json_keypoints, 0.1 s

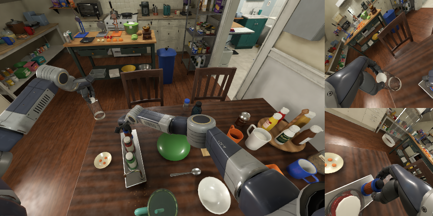R 579 186 130, 0 0 -100, 66 75 0, 41, tips 15 18 125, 24 74 126, 6 74 126, -10 40 66, -22 39 60. L 646 341 335, 0 0 -100, -100 -5 0, 24, tips 14 -26 124, 22 -65 126, 6 -65 125, -10 -43 56, -22 -42 51. Base. Camera 116 -3 778, 70 -5 -71, -7 -100 0
{"right": {"points": [579.5, 185.8, 250.0, 559.5, 163.0, 130.0, 599.4, 208.8, 130.1], "thumb": [15.0, 18.3, 124.7], "index": [23.6, 74.3, 125.8], "middle": [6.4, 73.8, 125.8], "ring": [-10.0, 40.1, 65.8], "little": [-21.6, 39.4, 59.6]}, "left": {"points": [645.9, 341.6, 454.7, 624.2, 340.2, 334.7, 668.2, 342.5, 334.8], "thumb": [13.7, -26.1, 123.8], "index": [22.0, -65.2, 125.7], "middle": [6.3, -65.2, 125.2], "ring": [-10.1, -43.2, 55.6], "little": [-22.1, -42.2, 50.7]}, "base": [0.0, 0.0, 0.000]}

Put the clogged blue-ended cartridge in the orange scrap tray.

{"right": {"points": [579.1, 185.9, 250.2, 565.3, 170.2, 130.2, 592.8, 201.9, 130.2], "thumb": [15.0, 23.2, 124.3], "index": [23.6, 68.2, 125.3], "middle": [6.4, 69.1, 125.7], "ring": [-10.1, 40.0, 65.8], "little": [-21.4, 39.4, 59.7]}, "left": {"points": [645.8, 341.5, 455.2, 631.6, 340.5, 335.1, 660.6, 342.0, 335.2], "thumb": [19.3, -67.3, 104.7], "index": [20.0, -41.2, 115.8], "middle": [4.7, -44.6, 114.8], "ring": [-10.2, -43.5, 55.5], "little": [-21.7, -42.2, 50.6]}, "base": [-0.1, 0.0, 0.000]}
